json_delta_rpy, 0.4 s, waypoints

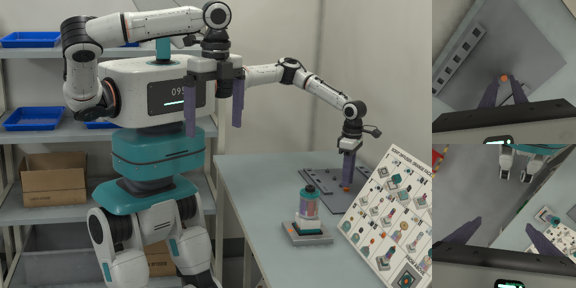R 431 -92 1166, 0 0 -100, 0 100 0, 128. L 331 589 823, 0 0 -100, 36 -93 0, 33. Base. Camera 1350 -830 1514, -74 60 -31, 62 78 1

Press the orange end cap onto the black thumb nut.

{"right": {"position": {"x": 0.0, "y": 0.0, "z": -0.1}}, "left": {"position": {"x": 0.1, "y": -0.5, "z": -4.9}, "rotation": {"roll": 0.0, "pitch": 0.0, "yaw": -0.1}}}
